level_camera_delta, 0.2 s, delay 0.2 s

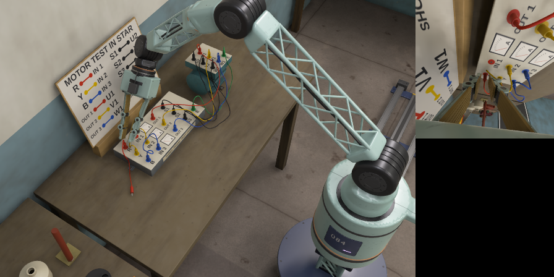R -315 1389 1118, -28 76 -59, 91 2 -41, 24. Base. Camera 2281, 0 78 62, 100 1 0

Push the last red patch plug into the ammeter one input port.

R500437512500500500500 B500500500
